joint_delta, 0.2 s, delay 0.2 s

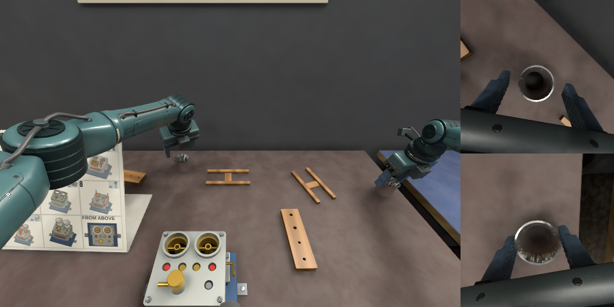R joints 86 53 -105 50 104 -63 -16, 584 -498 54, 22 5 -98, 19 -98 -1, 57. L joints 88 10 -103 40 77 -69 67, 698 174 92, 35 20 -91, 50 -86 0, 72. Torso joints 373. Base. Head 0 37. Camera 116 0 516, 80 0 -60, 0 -100 0

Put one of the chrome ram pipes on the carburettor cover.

R599566465699454466598494 L495500511499490497499500 T501 B500500500
